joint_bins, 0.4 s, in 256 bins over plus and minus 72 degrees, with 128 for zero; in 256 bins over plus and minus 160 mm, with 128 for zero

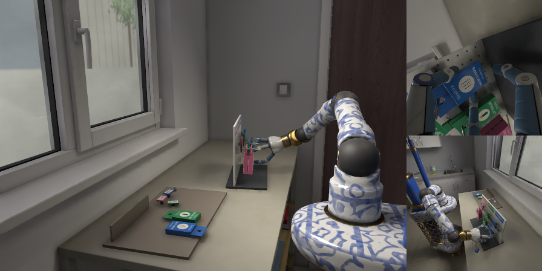R joints 90 65 29 70 54 53 112, 454 -534 937, 92 9 -38, -31 76 -57, 67, tips 0 -40 147, 40 23 147, -34 18 147. Torso joints 528. Base. Camera 174 983 1351, 32 -92 -21, -95 -33 -2

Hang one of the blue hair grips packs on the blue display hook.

125 122 124 131 126 124 133 92 128 128 128 128 128 128 128 128 128 128 128 128 128
